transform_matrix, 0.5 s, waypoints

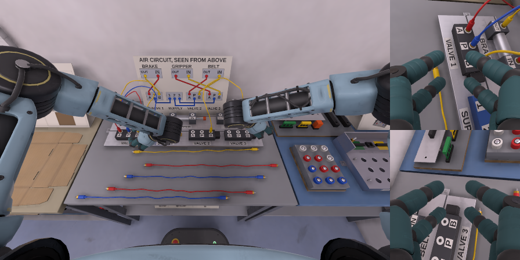R 499 -266 164, 34 -69 -63, -94 -23 -26, 23, tips 19 -20 131, 19 20 131, -19 19 131, -19 -19 131. L 474 231 121, 32 71 -62, 95 -22 24, 23, tips 19 20 131, 19 -19 131, -19 -20 131, -19 19 131. Base. Head 0 53. Camera 128 0 624, 60 0 -80, 0 -100 0
right matrix: -0.036 -0.939 0.342 0.499 -0.682 -0.227 -0.695 -0.266 0.730 -0.258 -0.633 0.164; gripper: 0.023; thumb: 0.019 -0.020 0.131; index: 0.019 0.020 0.131; middle: -0.019 0.019 0.131; ring: -0.019 -0.019 0.131
left matrix: -0.032 0.945 0.324 0.474 0.664 -0.222 0.714 0.231 0.747 0.238 -0.620 0.121; gripper: 0.023; thumb: 0.019 0.020 0.131; index: 0.019 -0.019 0.131; middle: -0.019 -0.020 0.131; ring: -0.019 0.019 0.131
base: 0.000 0.000 0.000
head: 0.001 0.925

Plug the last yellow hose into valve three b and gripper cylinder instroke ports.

right matrix: 0.209 -0.852 0.480 0.468 -0.349 -0.524 -0.777 -0.263 0.913 -0.005 -0.407 0.060; thumb: 0.019 -0.019 0.131; index: 0.019 0.019 0.131
left matrix: 0.218 0.847 0.484 0.466 0.344 -0.531 0.775 0.256 0.914 -0.002 -0.407 0.059; thumb: 0.019 0.019 0.131
head: 0.003 0.923
